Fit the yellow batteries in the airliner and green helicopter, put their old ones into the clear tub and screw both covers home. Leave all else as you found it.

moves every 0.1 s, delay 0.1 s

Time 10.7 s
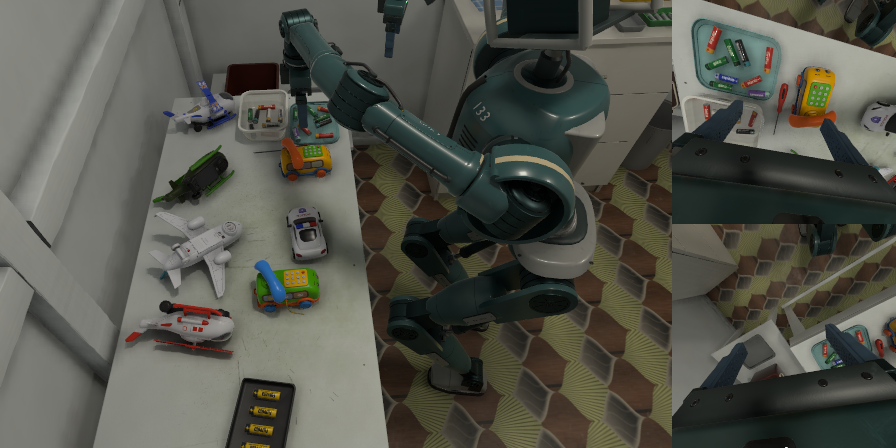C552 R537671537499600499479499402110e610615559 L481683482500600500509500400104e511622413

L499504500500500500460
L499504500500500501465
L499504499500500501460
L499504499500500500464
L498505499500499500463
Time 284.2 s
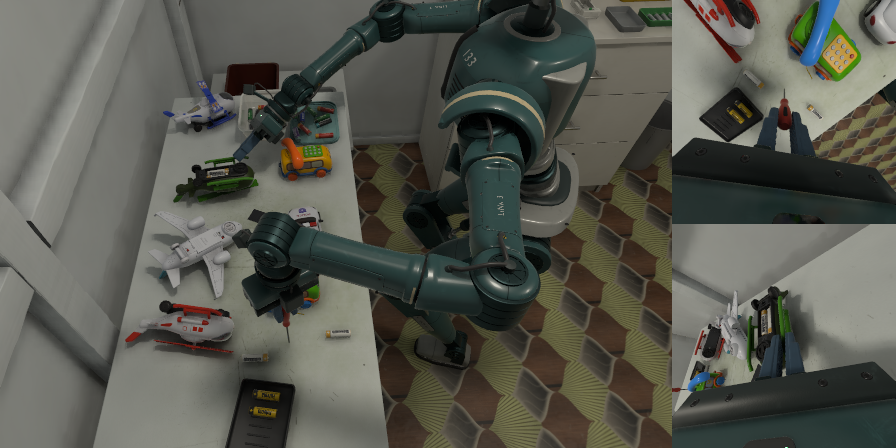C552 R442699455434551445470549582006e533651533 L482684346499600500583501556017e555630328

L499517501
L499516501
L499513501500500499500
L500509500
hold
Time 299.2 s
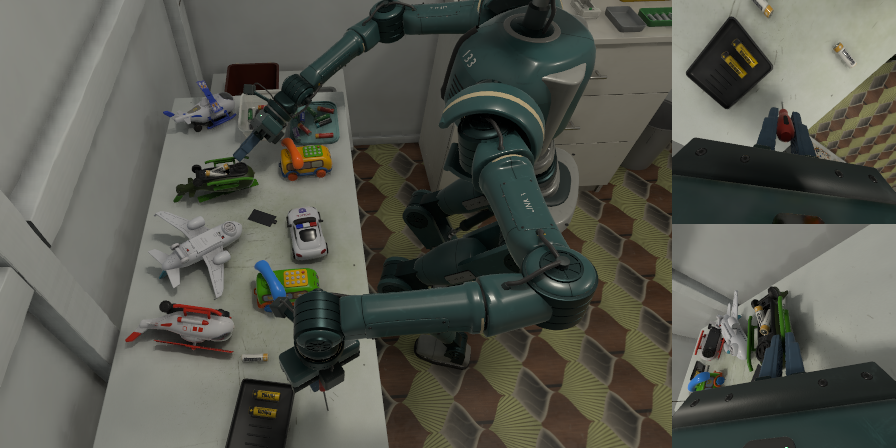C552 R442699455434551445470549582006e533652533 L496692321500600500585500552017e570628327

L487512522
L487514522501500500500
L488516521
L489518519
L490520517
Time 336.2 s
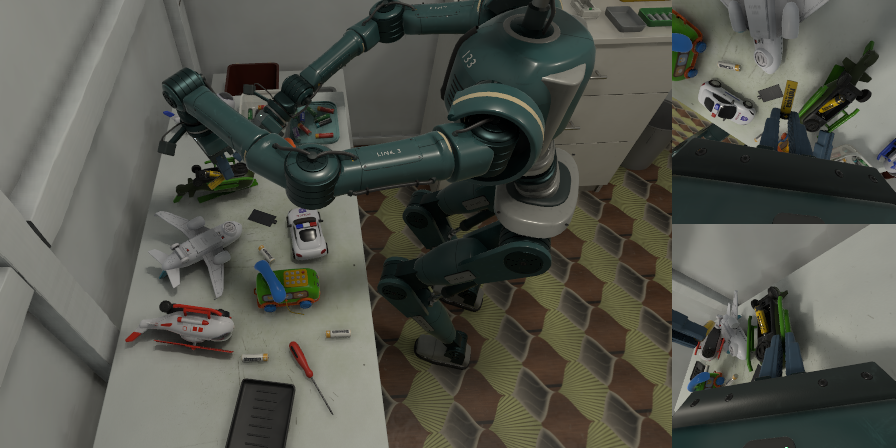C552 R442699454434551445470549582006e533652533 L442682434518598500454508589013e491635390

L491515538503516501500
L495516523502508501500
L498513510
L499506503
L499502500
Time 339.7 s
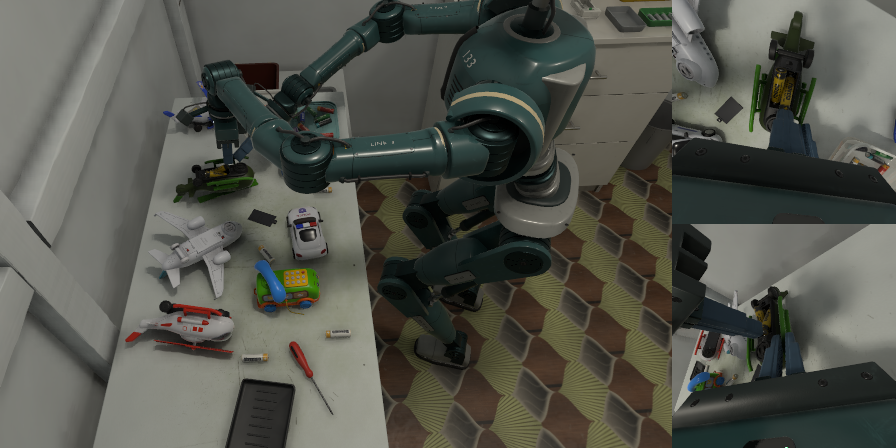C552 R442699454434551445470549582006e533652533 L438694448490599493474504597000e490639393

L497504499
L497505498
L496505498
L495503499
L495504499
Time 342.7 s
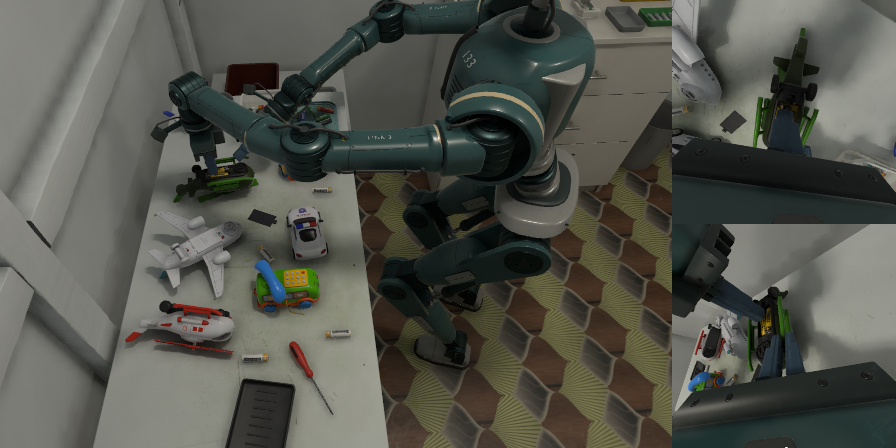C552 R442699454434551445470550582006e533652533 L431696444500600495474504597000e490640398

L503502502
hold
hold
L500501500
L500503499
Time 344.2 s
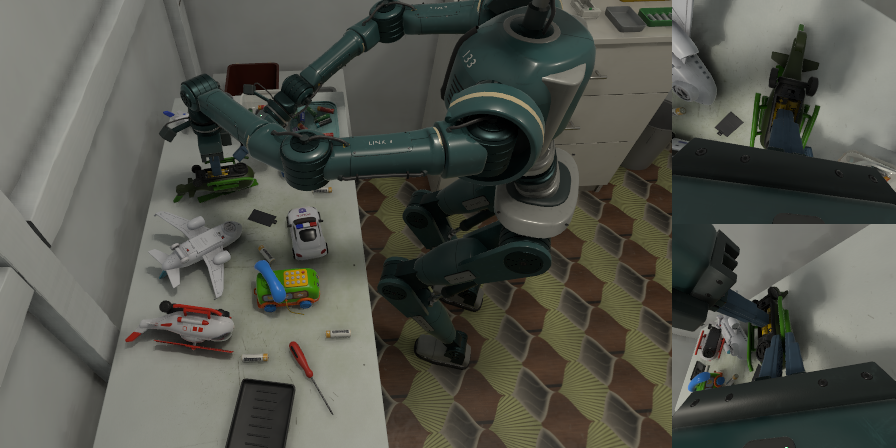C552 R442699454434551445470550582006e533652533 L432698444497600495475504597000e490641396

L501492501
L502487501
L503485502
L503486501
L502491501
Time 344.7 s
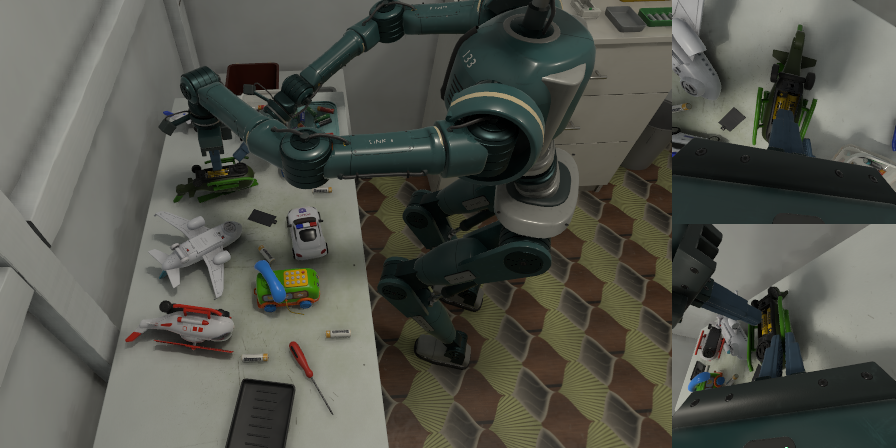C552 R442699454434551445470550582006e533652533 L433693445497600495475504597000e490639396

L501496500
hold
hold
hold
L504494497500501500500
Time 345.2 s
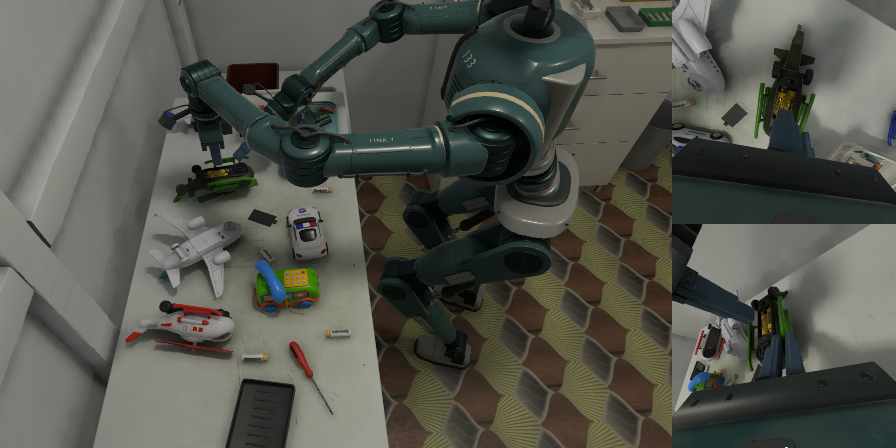C552 R442699454434551445470549582006e533652533 L434691445497600495475504597000e490638395

L511489491500503500509
L524488481500512499500
L535491472501523498540
L542499467502532497535
L543510467502535497500
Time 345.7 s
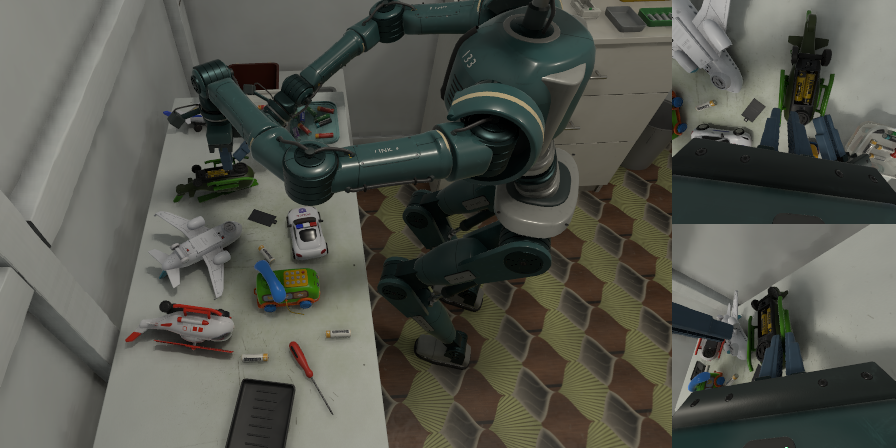C552 R442699454434551445470550582006e533652533 L444686437497600496494503600017e493636381

L536527472501527498500
L527541479501517498500
L517547487
L510545492500502499500
L505533496
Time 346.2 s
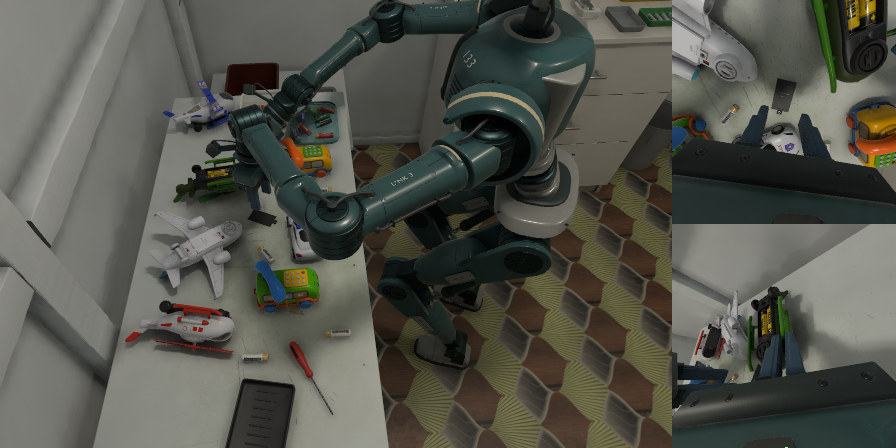C552 R442699454434551445470549582006e533652533 L461702424499600500535500594043e503643361

L502519498
L501508500
hold
hold
hold
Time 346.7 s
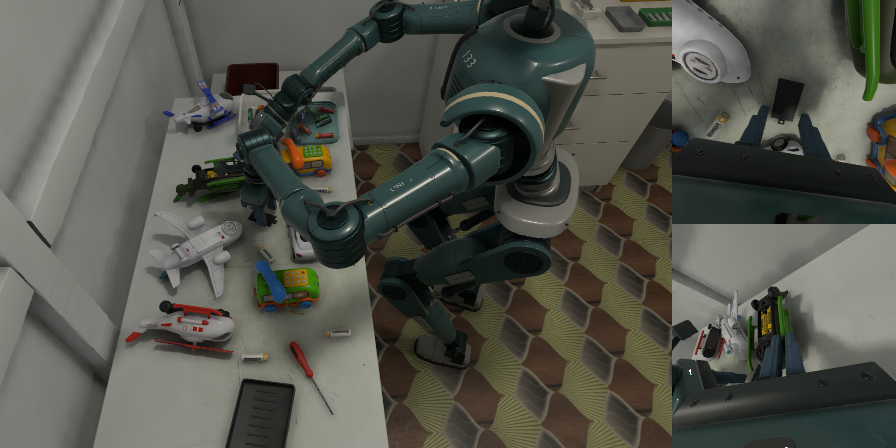C552 R442699454434551445470550582006e533652533 L462712423500600500535500594043e504646360

L500501500
L499502500
L499504500
L500505500
L500505499
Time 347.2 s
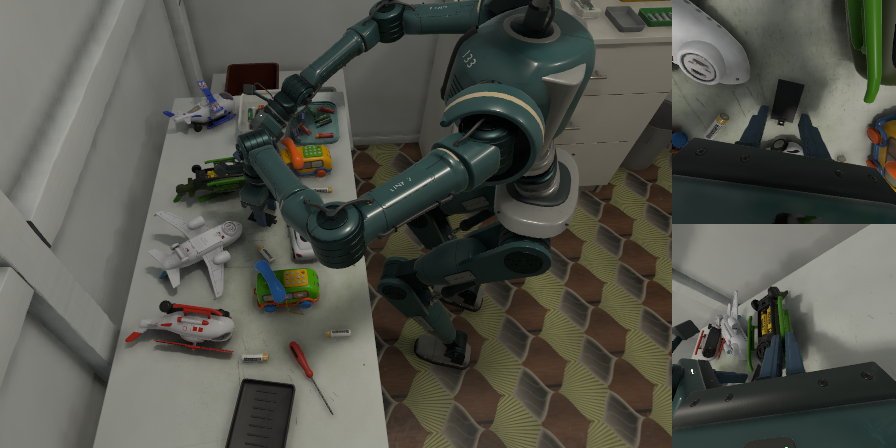C552 R442699454434551445470549582006e533652533 L462713423500600500535500594043e503647361

L500505499
L500506500
L500506500
L500505500
L500500500
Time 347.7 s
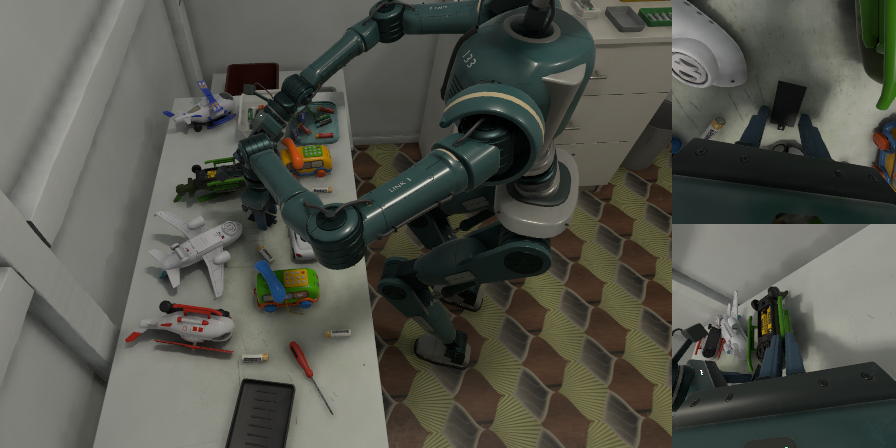C552 R442699454434551445470549582006e533652533 L462716423500600500535500594043e503648361

hold
hold
hold
hold
hold
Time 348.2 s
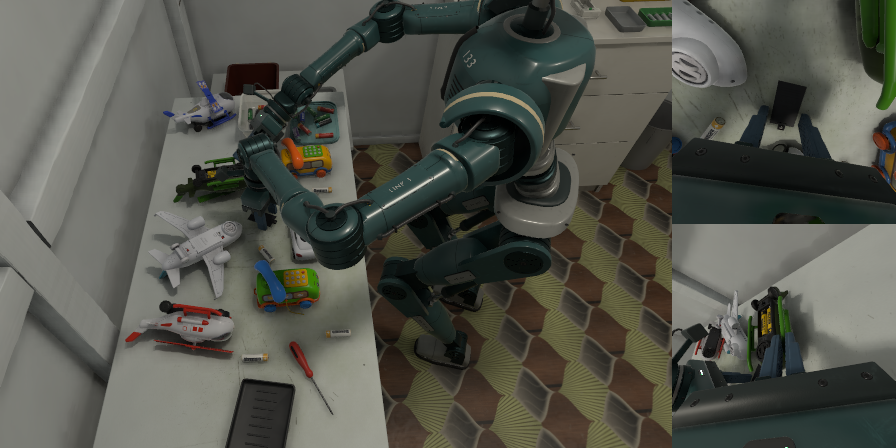C552 R442699454434551445470550582006e533652533 L462716423500600500535500594043e504648361

hold
L500500500500500500460
L500500500500500500460
L500500500500500500461
hold
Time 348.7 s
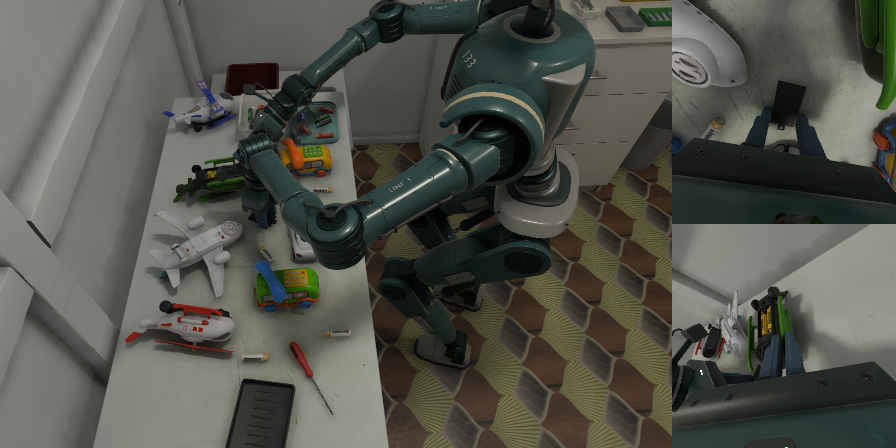C552 R442699454434551445470549582006e533652533 L462716423500600500535500594034e504648361

L500498500
L500488500
L500479500
L500484500
hold
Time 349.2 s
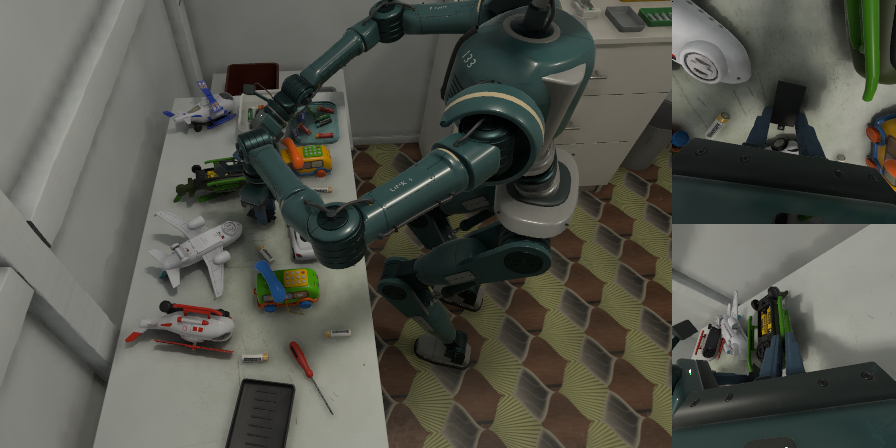C552 R442699454434551445470549582006e533652533 L462711423500600500535500594033e504646360

hold
hold
L500492500
L500482500
L499469501
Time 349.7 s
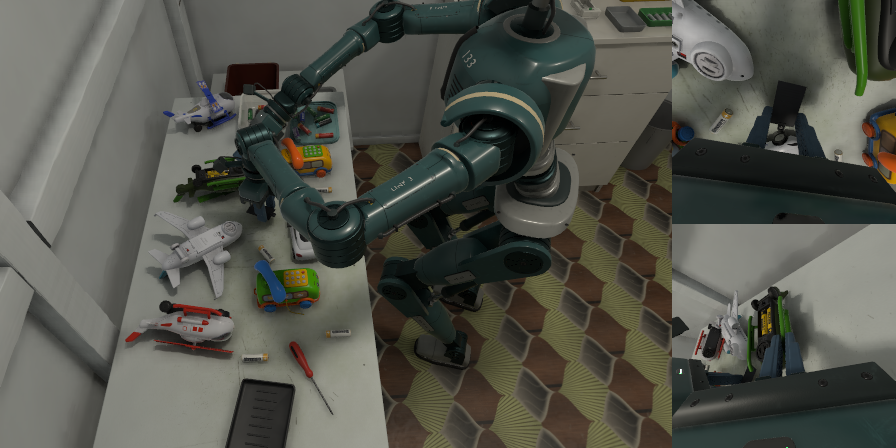C552 R442699454434551445470549582006e533652533 L462707423500600500535500594033e504644360

L498458503
L493456509500497499500
L487461517500491499500
L480473526499481500500
L475486533498472501500
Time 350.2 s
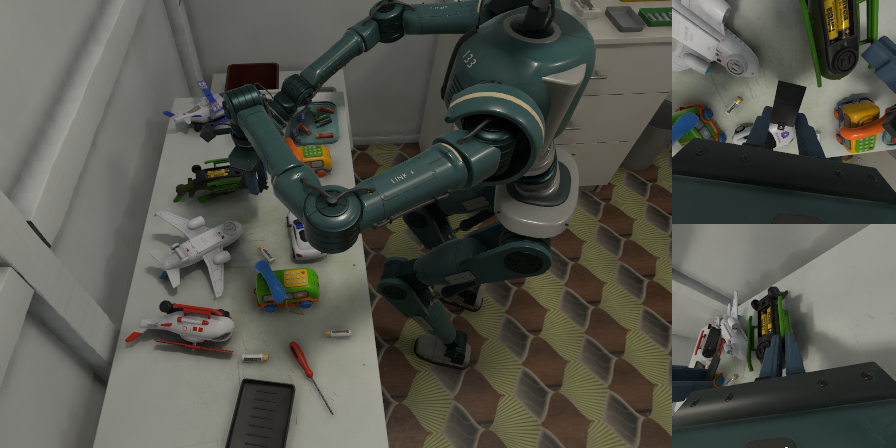C552 R442699454434551445470549582006e533652533 L458686428500600500525500597033e498638368

L472498536498469501500
L473507534498470501500
L478514527499478502500
L484519520500488502500
L491517511500495501500
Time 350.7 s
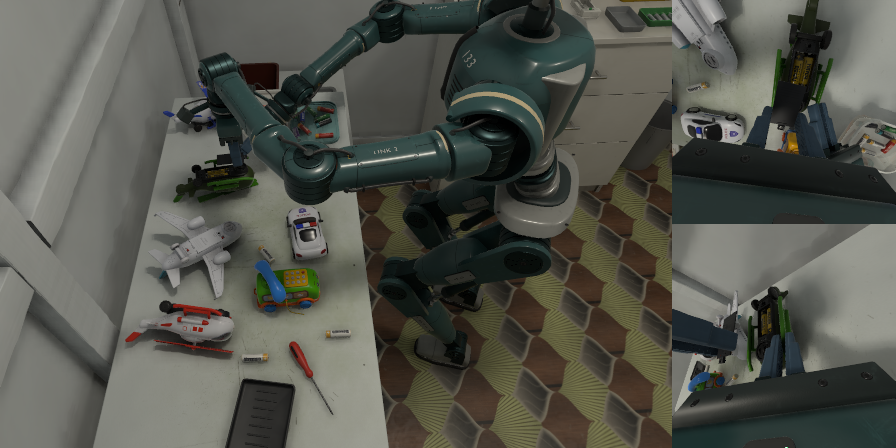C552 R442699454434551445470550582006e533652533 L445687445500600497476503597033e491639389

L496512504
L499506500
hold
hold
hold
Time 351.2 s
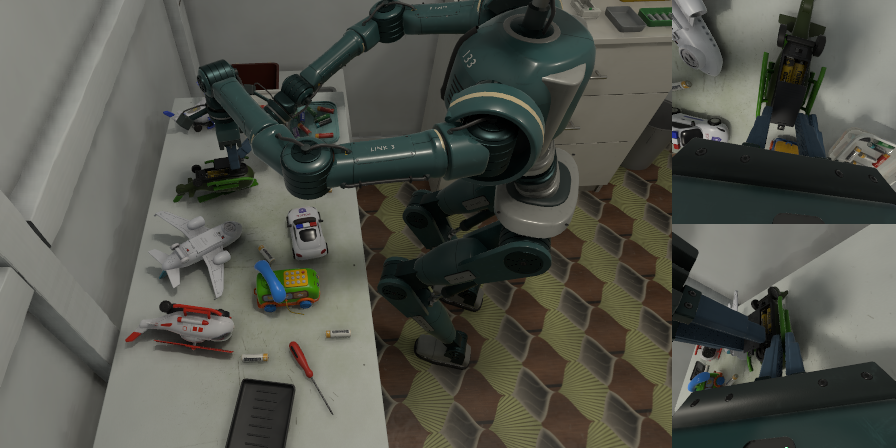C552 R442699454434551445470549582006e533652533 L443692447499600497474503597033e491640391

L497501499
L494502499
L491503498
L488503497500499500500
L489505497
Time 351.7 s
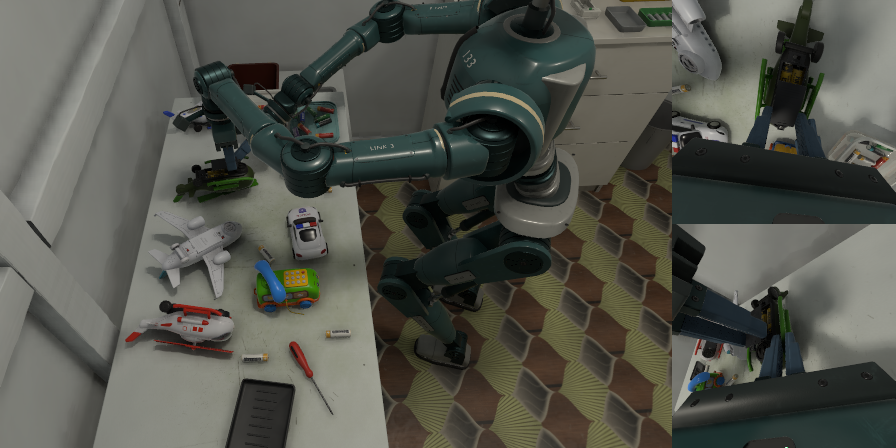C552 R442699454434551445470549582006e533652533 L440693446500600497474503596033e490641393

L491506497
L494505498
L496504499
hold
hold
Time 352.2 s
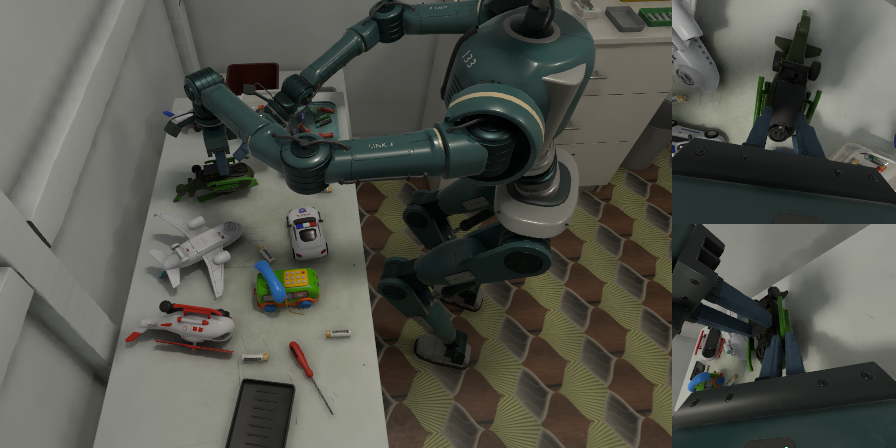C552 R442699454434551445470549582006e533652533 L436695445500600497473503596033e490642395

hold
L500501500
L500502500
L500504500
L500505500
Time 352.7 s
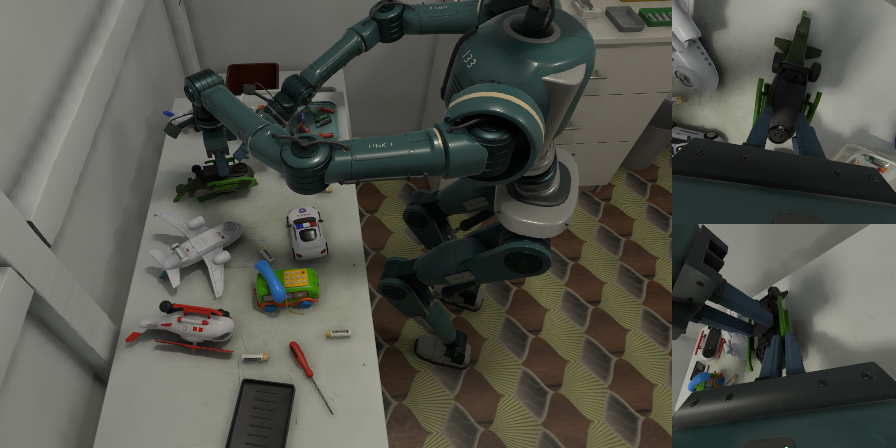C552 R442699454434551445470549582006e533652533 L436696445500600497473503596033e490642395

L500505500
L500505500
L500505500
L500500500
hold
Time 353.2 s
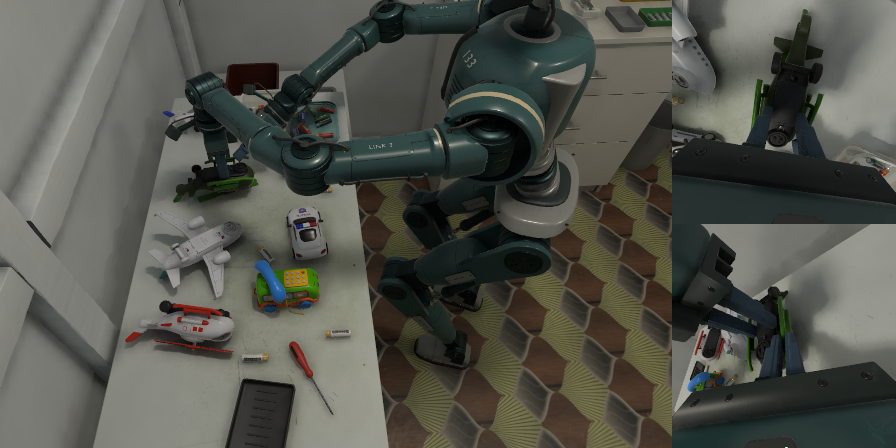C552 R442699454434551445470549582006e533652533 L436697445499600497473503596033e490642395

hold
hold
hold
hold
L500500500500500501514
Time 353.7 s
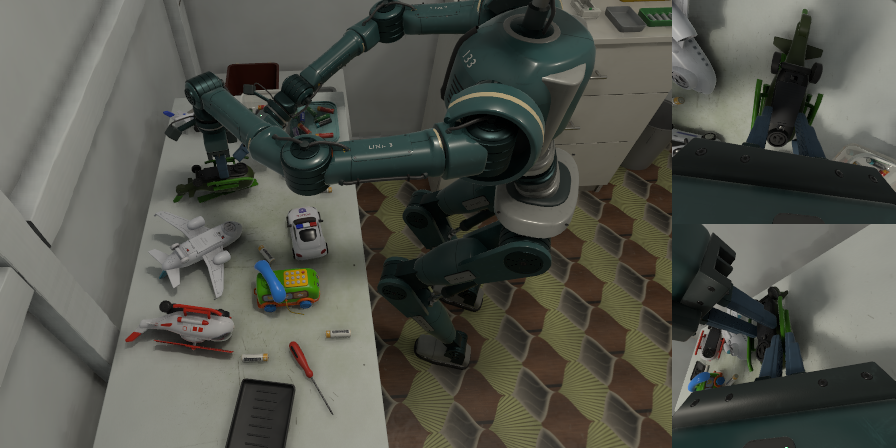C552 R442699454434551445470549582006e533652533 L436697445500600497473503596033e490642395

L501500500500500501507
hold
hold
hold
hold
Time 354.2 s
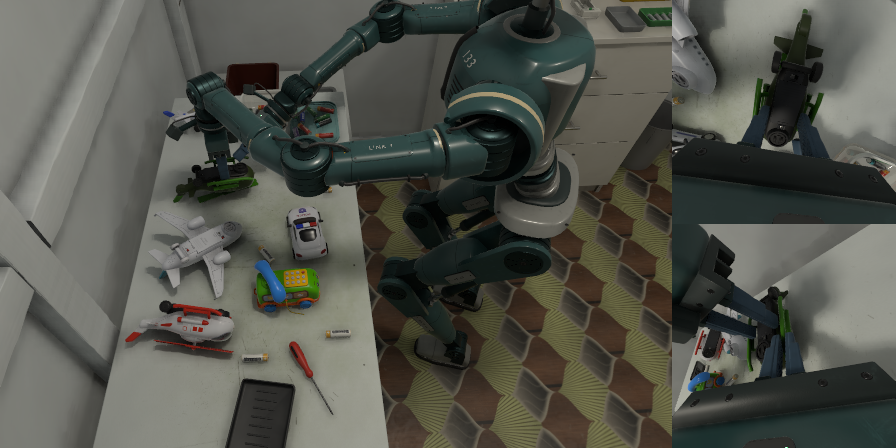C552 R442699454434551445470549582006e533652533 L436697445499600497473503596040e490642394

L500495500500500499496
L500489500500500499486
L499488501
L499492501499500501492
L500500500
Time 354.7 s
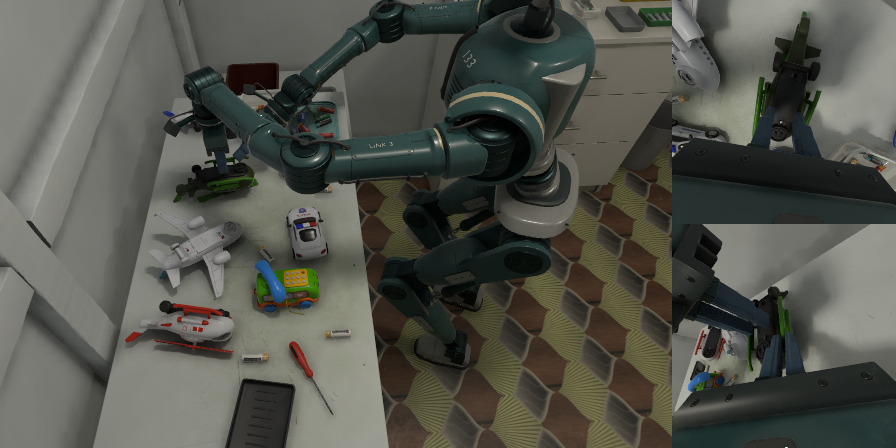C552 R442699454434551445470549582006e533652533 L436693446500600497473503596022e490640395

L501506499499501501500
L500507499
L500505499500500501500
hold
hold
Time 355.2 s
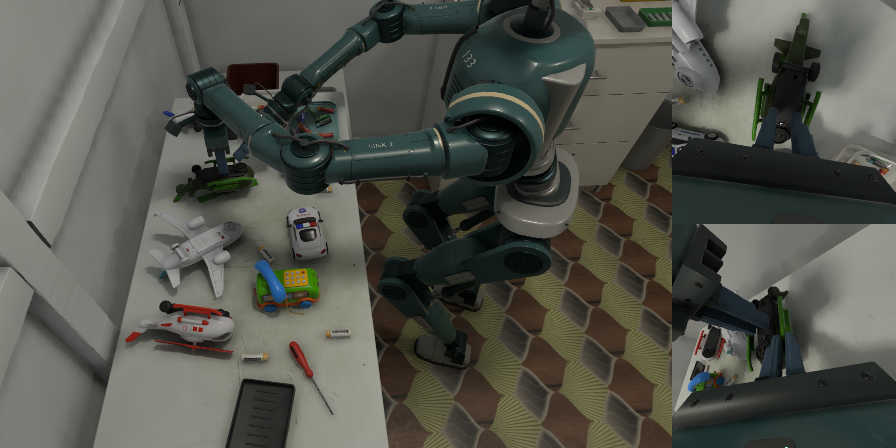C552 R442699454434551445470549582006e533652533 L436696445498600495474504596020e490642394

hold
L500501501
L500502501
L500504500
L500505500500500501500
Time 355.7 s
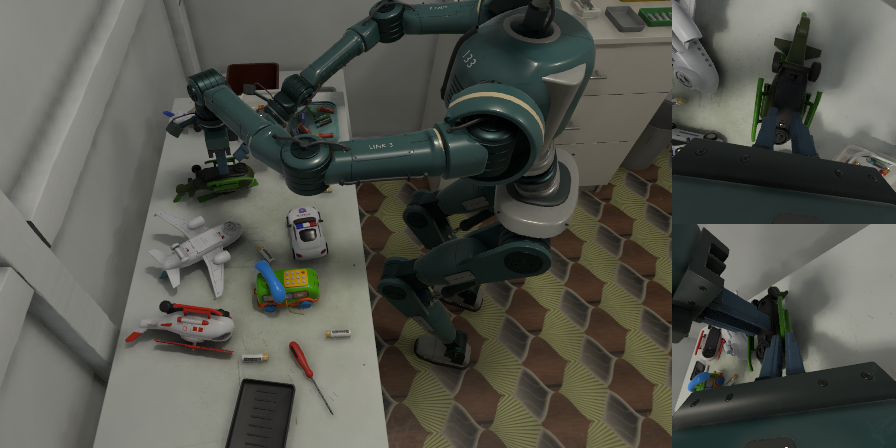C552 R442699454434551445470549582006e533652533 L436696445498600495474504596020e490642394

L499504500
L499504500
hold
R500500500 L500500500
hold
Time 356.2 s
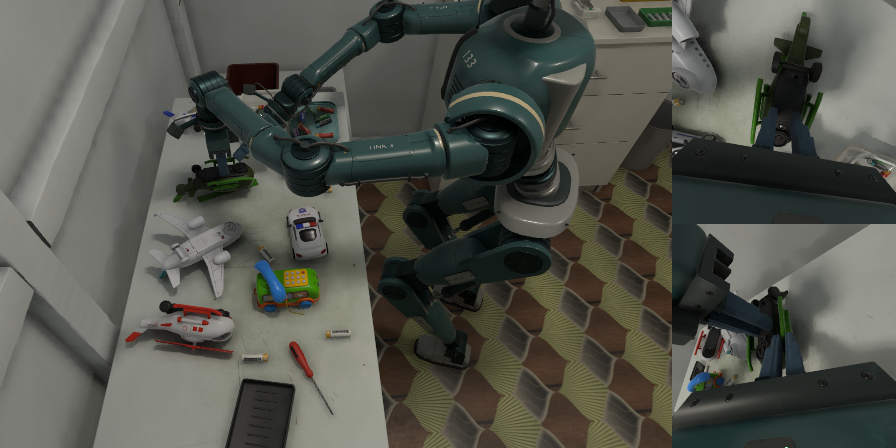C552 R442699455434551445470549582006e533652533 L436697445497600496474503596020e490642394

hold
hold
hold
hold
L501492498
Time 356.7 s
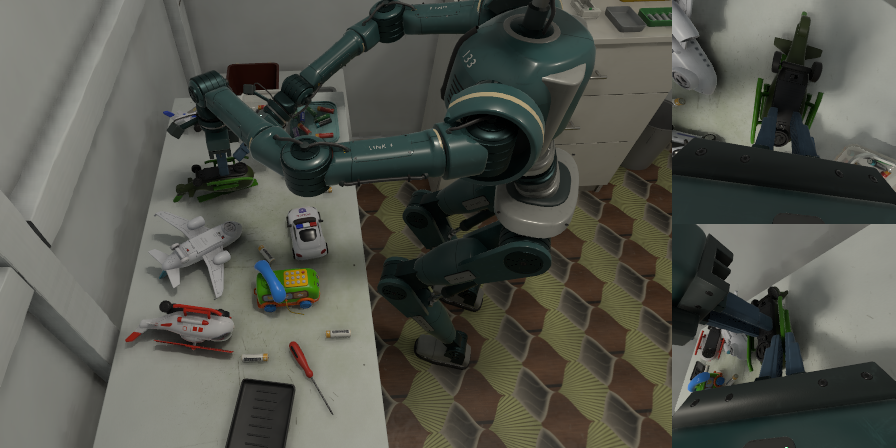C552 R442699455434551445470549582006e533652533 L436697445497600495474504596020e490642394

L502484494500501500500
L507477483501503500500
L513476471501506500500
L519482459500512499500
L523491451500517498500
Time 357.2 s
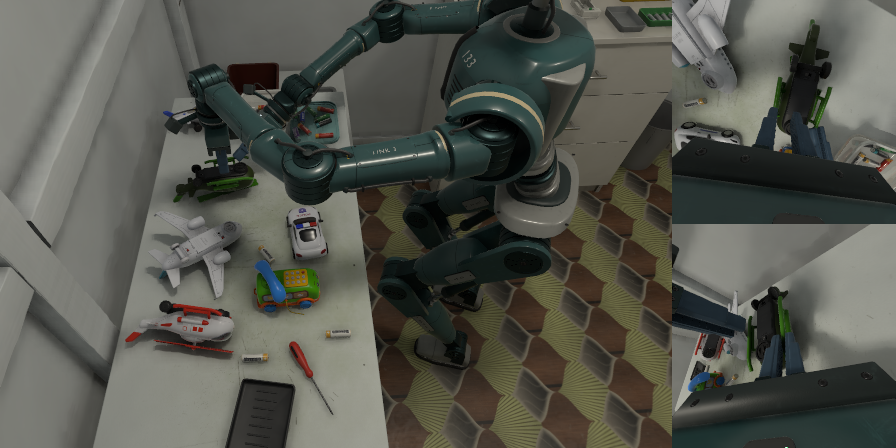C552 R442699455434551445470549582006e533652533 L440687436496600497481503598020e494638379

L525497445500520498500
L526500444500522498500
L525500444500522498500
L525500444500522498500
L526501444500522498500
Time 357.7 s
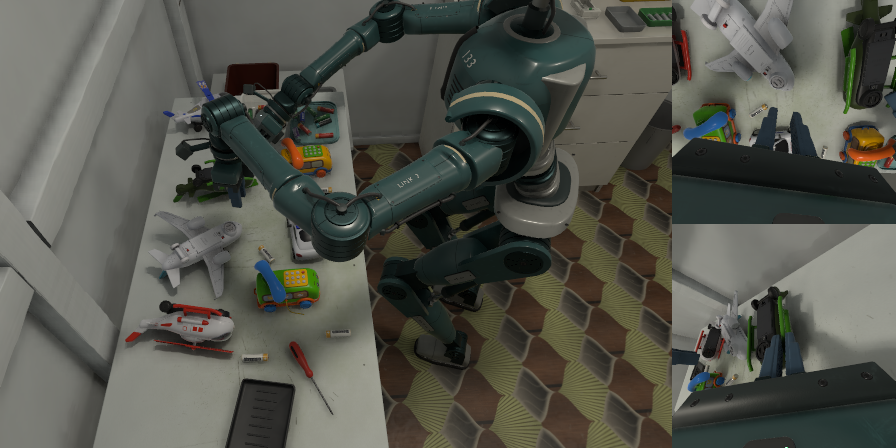C552 R442699455434551445470549582006e533652533 L454685406497600498520502598020e511638351

L526501444500522499505
L525500444500522499500
L525500445500522498505
L525500445500522498500
L525500444500522499503
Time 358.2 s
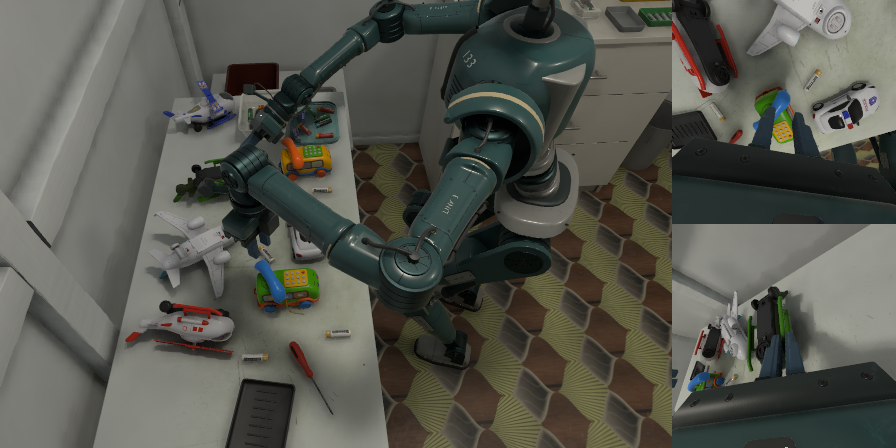C552 R442699455434551445470549582006e533652533 L469686375499600499559501581025e535637333

L525502445500522499500
L524505448500521499500e539498487
L521515453500516499500e534501491
L517525461500511500500e526499495
L512532474500506500500
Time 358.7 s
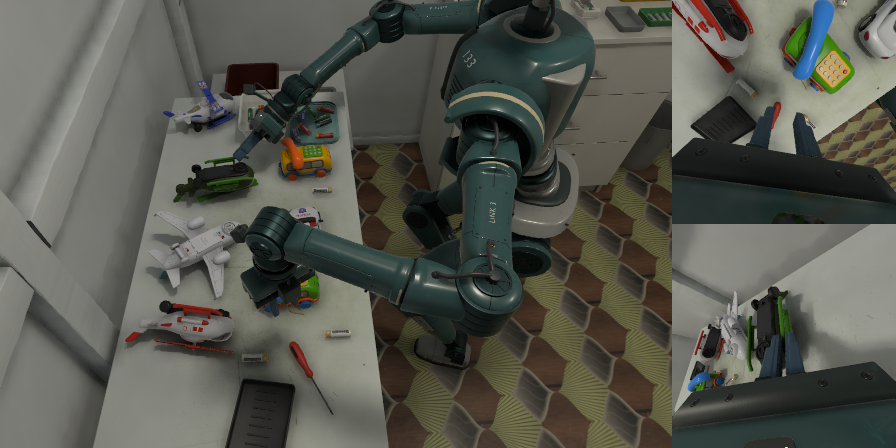C552 R442699455434551445470549582006e533652533 L481689349500600501583499557028e554636328

L507534484499502500500
L503526492
L501516497
L500507500
hold
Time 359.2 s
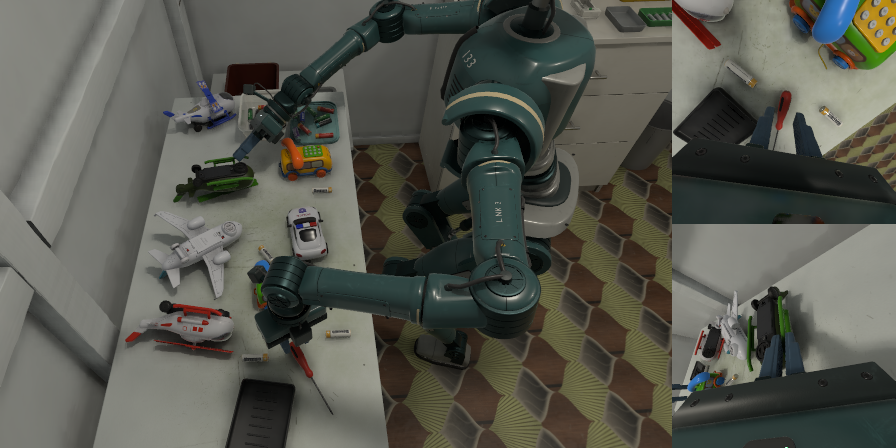C552 R442699455434551445470549582006e533652533 L485704340500600500586500552028e558635327

hold
hold
L500506500
L501512500500499500500
L501518500
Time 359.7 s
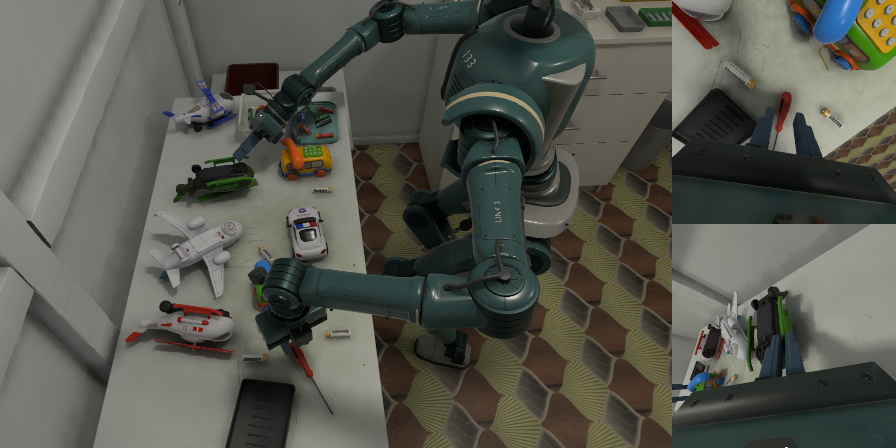C552 R442699455434551445470549582006e533652533 L485705340500600500585500552028e557635327

L500521500500499500500
L500517500
L500512500
L500507500
L500503500
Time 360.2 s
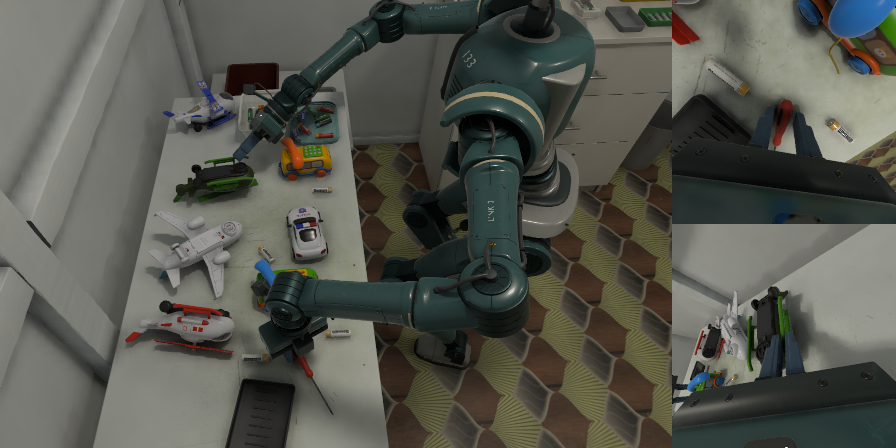C552 R442699455434551445470549582006e533652533 L485714341500600500585500553028e555635327

L500501500
L500500500500500500497
hold
L500500500500500500497
hold
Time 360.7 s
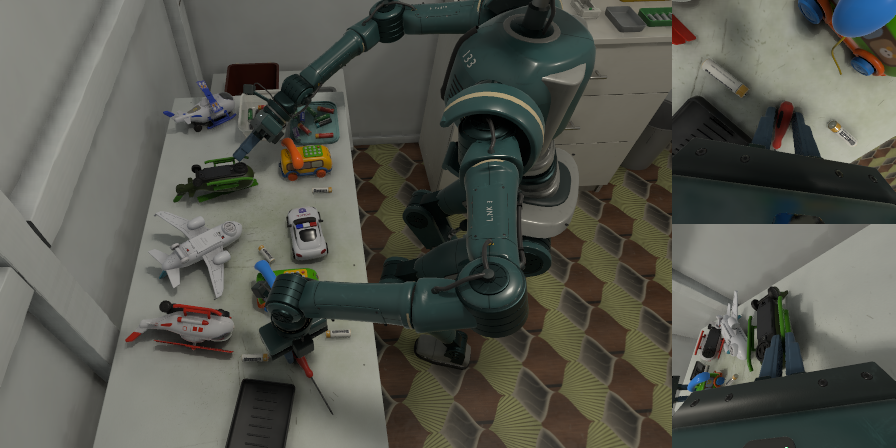C552 R442699455434551445470549582006e533652533 L485715341500600500585500553025e555635327

L500500500500500500497
hold
L500500500500500500497
hold
hold
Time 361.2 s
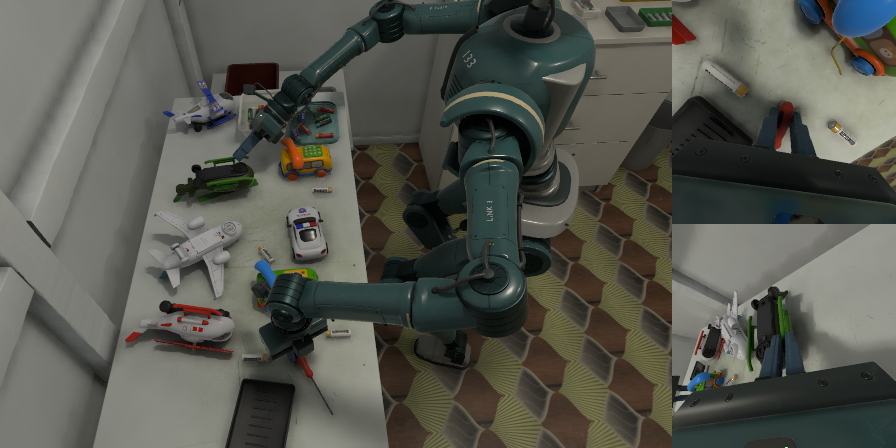C552 R442699455434551445470549582006e533652533 L485715341500600500585500553018e555635327

hold
L500494500
L500486500
L500475500e509502498
L500465500500499501500
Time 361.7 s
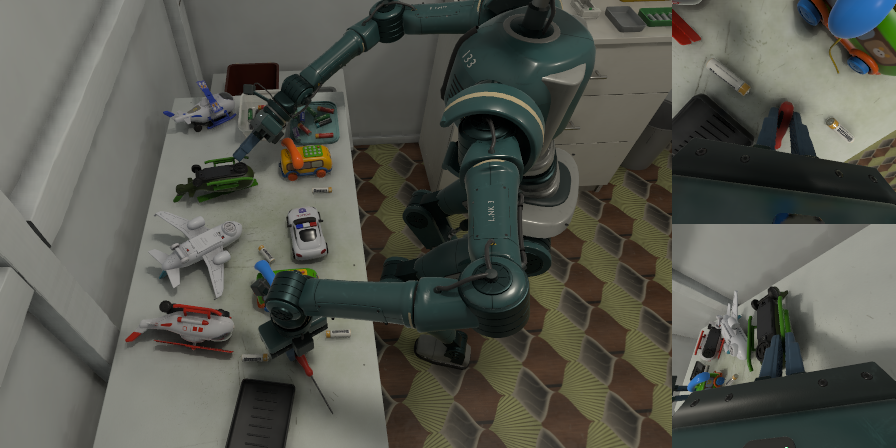C552 R442699455434551445470549582006e533652533 L485711341500600500585500553018e557635327

L500455500
L500448500501500500500
L500450501505499502500
L499457501510498506500e512504499
L498471502519498512500e523509498
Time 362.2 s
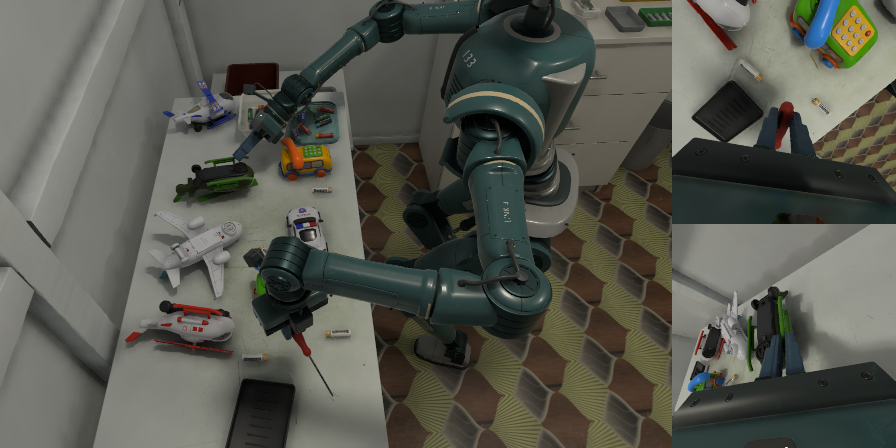C552 R442699455434551445470550582006e533652533 L485688341498600503584500554018e561634327

L498485503527499517500e532512500
L499494502531499520500e534516501
L499498502532499521500e530524503
L498500502533500522500
L497501503533500522500
